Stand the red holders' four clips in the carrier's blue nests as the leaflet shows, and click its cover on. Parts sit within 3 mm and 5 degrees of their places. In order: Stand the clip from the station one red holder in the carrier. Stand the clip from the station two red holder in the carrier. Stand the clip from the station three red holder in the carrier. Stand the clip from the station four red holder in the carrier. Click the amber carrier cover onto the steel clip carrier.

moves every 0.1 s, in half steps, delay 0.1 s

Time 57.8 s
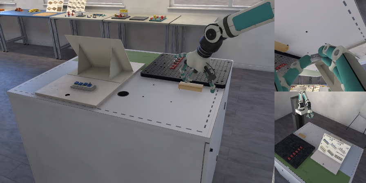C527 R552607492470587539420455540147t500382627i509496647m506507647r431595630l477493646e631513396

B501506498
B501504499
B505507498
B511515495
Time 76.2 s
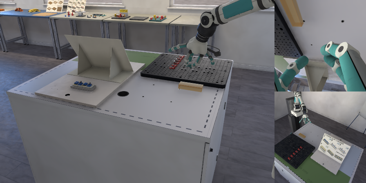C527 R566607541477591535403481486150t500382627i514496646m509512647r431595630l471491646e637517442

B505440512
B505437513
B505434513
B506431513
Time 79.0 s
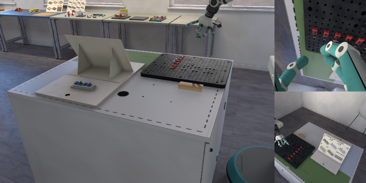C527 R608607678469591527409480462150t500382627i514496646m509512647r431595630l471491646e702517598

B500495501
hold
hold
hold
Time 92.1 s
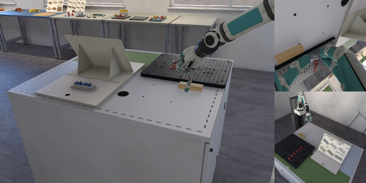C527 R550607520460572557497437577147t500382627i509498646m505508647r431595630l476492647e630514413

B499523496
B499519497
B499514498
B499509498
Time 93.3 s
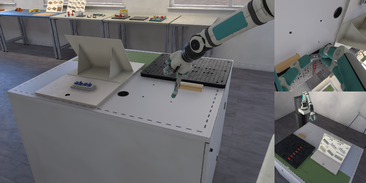C527 R533607507461571558500437577147t500382627i509498646m505508647r431595630l476492647e610514397

B534553489
B536555489
B536554489
B535553489
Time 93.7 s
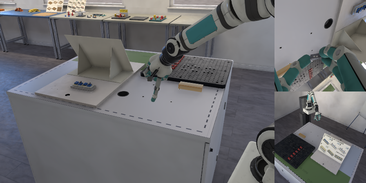C527 R511607500464572560503437577147t500382627i509498646m505508647r431595629l476492647e585514388

B532549490
B529544491
B524538492
B519530494
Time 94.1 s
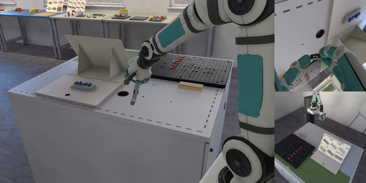C527 R491607495465572561505437577147t500382627i509498646m505508647r431595630l476492647e562514381

B514521496
B508512498
B504504499
B505502499
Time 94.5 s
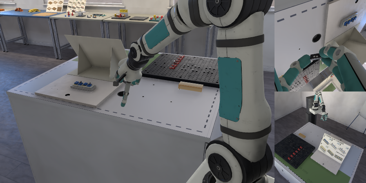C527 R483607493466572561506437577147t500382627i509498646m505508647r431595630l476492647e551514377

B512504497
B520507496
B527509495
B533511494
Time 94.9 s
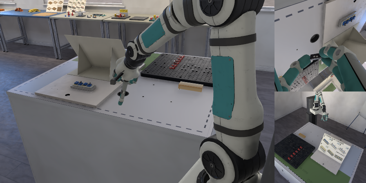C527 R479607496466571561506437577147t500382627i509498646m505508647r431595630l476492647e546514380

B538513493
B543514492
B547515491
B550517490
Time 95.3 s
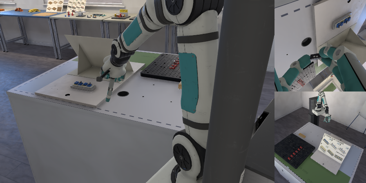C527 R465607506468571562508437577147t500382627i509498646m505508647r431595629l476492647e530514387

B553518490
B554518490
B555518490
B554517490
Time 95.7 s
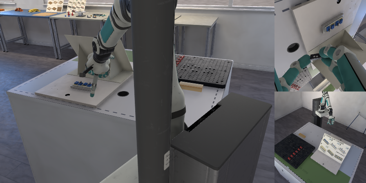C527 R447607518470572563510437577147t500382627i509498646m505508647r431595630l476492647e509514397

B553517490
B550517490
B547516491
B543514492
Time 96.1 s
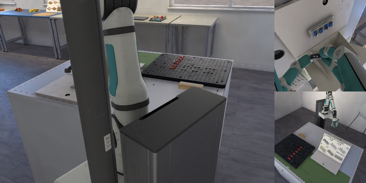C527 R430607531472572564513437576147t500382627i509498646m505508647r431595630l476492647e488514408

B538512493
B532511494
R504498499501500501500 B526509495
B520507496
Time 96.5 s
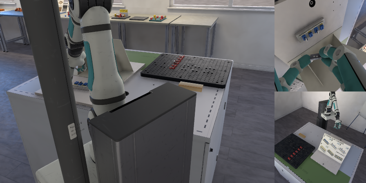C527 R418607540473572565514437576147t500382627i509498646m505508647r431595630l476492647e473514417

B513504498
B506502499
hold
hold
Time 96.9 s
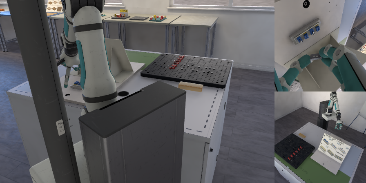C527 R415607543473571565515436576147t500382627i509498646m505508647r431595630l476492647e467514420

hold
hold
hold
hold
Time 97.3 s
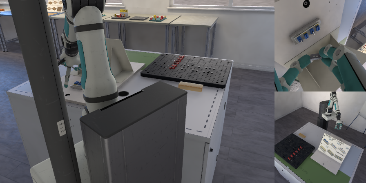C527 R415607543473571565515436576147t500382627i509498646m505508647r431595630l476492647e467514420

hold
R504510513490512507500
R504522527479524512500
R505532537473532515500
R507534541471538517500
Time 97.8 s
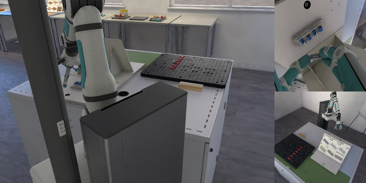C527 R415610546476575562525443579147t500382627i509498646m505508647r431595630l476492647e465515424

R506538544471544517500
R508540548469548517500
R509542550469552514500
R508544551470554512500
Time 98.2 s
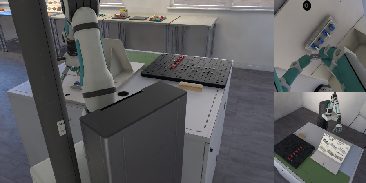C527 R416619555484585550556467576147t500382627i509498646m505508647r431595630l476492647e460520439

R506544550472554511500
R506542550473556510500
R506542550476556507500
R508542548477556503500
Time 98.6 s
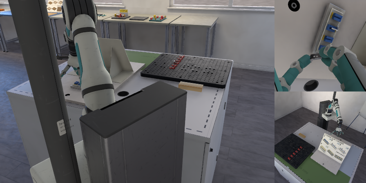C527 R418629566494594534585487551147t500382627i509498646m505508647r431595630l476492647e455532457

R506540544480552500500
R505536540483548500500
R505528534487542498500
R504522527490532498500
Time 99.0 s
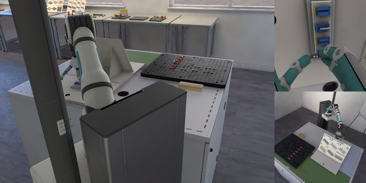C527 R419638576504598518599494515147t500382627i509498646m505508647r431595630l476492647e450548472

R503512514496518499500
hold
R500496497
hold
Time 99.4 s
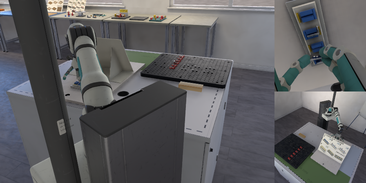C527 R420642580507599513600493499147t500382627i509498646m505508647r431595630l476492647e448557478

hold
hold
R500498497
R497498497
hold
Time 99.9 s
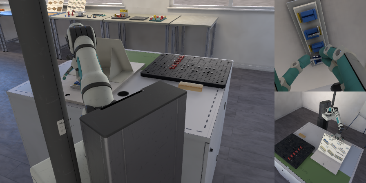C527 R420642580507599513600493499147t500382627i509498646m505508647r431595630l476492647e448557478

hold
hold
R504506499499502501500
R506514503
R504516501500500503500
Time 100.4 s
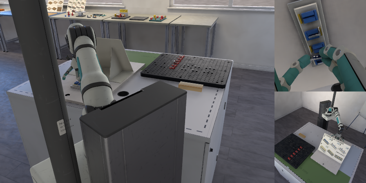C527 R419642580507599513600493499147t500382627i509498646m505508647r431595630l476492647e448558478

R501510499
R501504499
R501504499
R501504499
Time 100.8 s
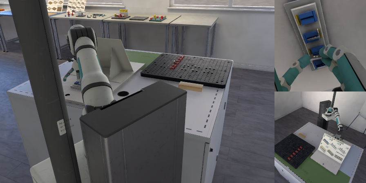C527 R420645581506599513600494499147t500382627i509498646m505508647r431595630l476492647e448559479

R501504499
hold
hold
Ri505498500m504505500l495498500
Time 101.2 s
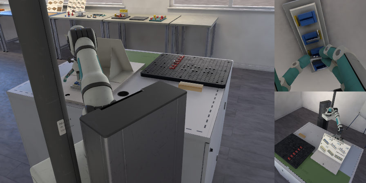C527 R420646581506599513600494499147t500382627i509498646m505508647r431595630l476492647e448559479

Ri508497501m505507501l491497500
Rl491497499
Ri504499500m503504501l496499500
Ri499500500m500500499l501500500
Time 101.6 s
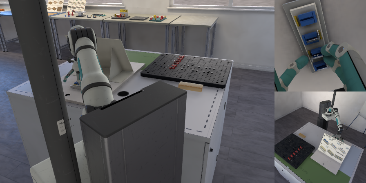C527 R420646581506599513600494499151t500382627i515496647m509513647r431595630l470490647e448560479

Rm499498499l503501500
Ri498500500
Ri498500500m499498500
hold
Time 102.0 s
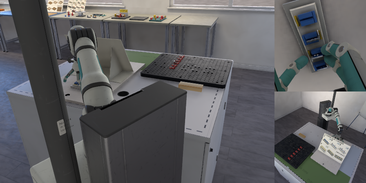C527 R420646581506599513600494499151t500382627i514496647m508512647r431595630l471490646e448559479

hold
R501496499
R503492500
R503488500
R501480499
R501468499
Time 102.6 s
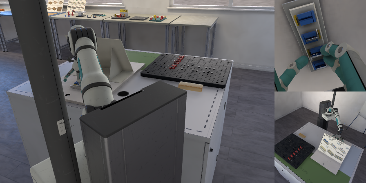C527 R420645581506599513600494499150t500382627i513496647m508511647r431595630l471490646e449559479

R501456496
R510448485508502503500
R519444471517502506500
R527442457523504509500
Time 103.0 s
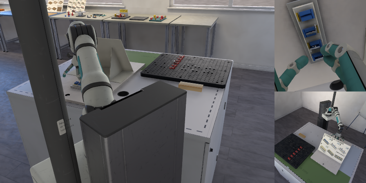C527 R421637580505599515600495498150t500382627i513496647m508511647r431595630l471490646e450554476

R532448450525504509500
R533450445528504512500
R533452442530504513500
R536452440530504513500
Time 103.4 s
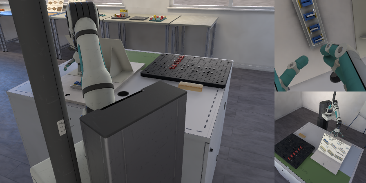C527 R427625571498594534600503495150t500382627i513496647m508511647r431595629l471490646e457532458

R538452438530504513500
R538452441530504513500
R536454442530502513500
R532460450527502513500
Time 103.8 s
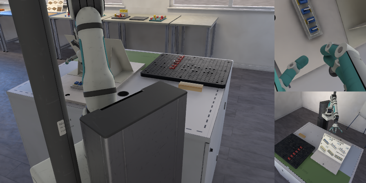C527 R435614559490583555599515495150t500382627i513496647m508511647r431595629l471490646e465518436

R529466458521502510500
R519478473514502506500
R507490490
hold
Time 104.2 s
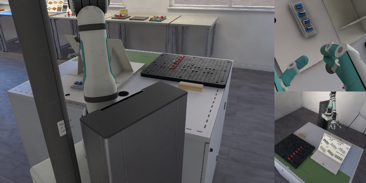C527 R440607550485571568597524497150t500382627i513496647m508511647r431595629l471490646e470514420

hold
hold
hold
B499500500
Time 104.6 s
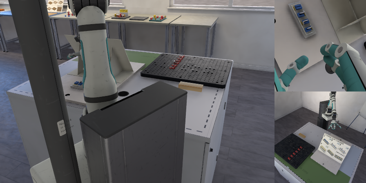C527 R440607550485571568597523496150t500382627i513496647m508511647r431595629l471490646e470514420

B494498502
B485494504
B475490507
B467487509
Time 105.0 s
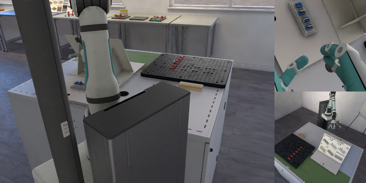C527 R442607548485572568597523497150t500382627i513496647m508511647r431595629l471490646e473514418

B459485511
B452482513
B446479515
B442477517
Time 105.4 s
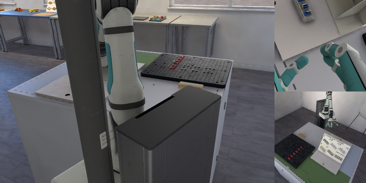C527 R455607537482572568597523501150t500382627i513496647m508511647r431595629l471490646e489514410

B439476518
B437476518
B437476517
B438476517
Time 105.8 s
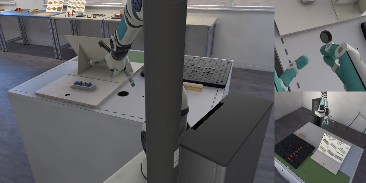C527 R474607523479572567597523506150t500382627i513496647m508511647r431595629l471490646e513514398

B441477517
B445479516
R500500500 B450481514
B456483512
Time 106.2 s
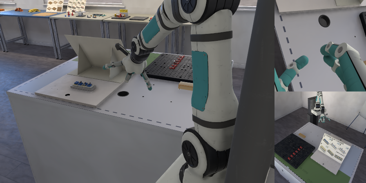C527 R492607510475571565597523511150t500382627i513496647m508511647r431595629l471490646e538514387

B464486510
B473489508
B481493506
B490497503
